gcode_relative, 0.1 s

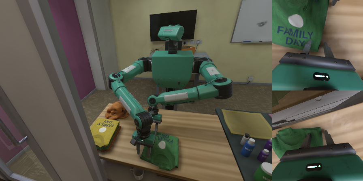R 756 -97 826, 16 0 -99, -10 -100 -1, 47. L 607 -81 830, 42 0 -91, -9 -99 -4, 44. Base. Camera 1183 34 1458, -83 -28 -48, -28 96 -7

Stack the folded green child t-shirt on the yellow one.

T1 G91 G1 X0.1 Y-0.3 Z-1.1 A2.5 B-0.3 C0.0 S47.0
T2 G91 G1 X0.0 Y-0.3 Z-1.9 A2.0 B-0.3 C1.0 S44.8
